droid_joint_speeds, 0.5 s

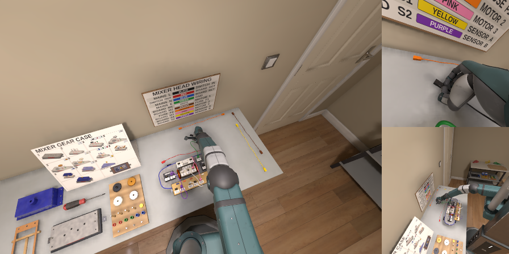R joints -89 92 45 3 26, 42 738 -4, -26 10 -96, 36 93 0, 0, tips 18 38 106, 19 56 108, 6 43 74. Torso joints 813. Base. Head 82 58. Camera -50 241 931, 7 52 -85, 99 -14 0

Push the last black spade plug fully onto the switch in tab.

[0.00, 0.01, -0.01, 0.00, 0.00, 1.00, 0.000, 0.005, 0.000, -0.003, 0.004, 0.000, 0.000, 0.000, 0.000, 0.000, 0.000, 0.000, 0.000, 0.00, 0.00]
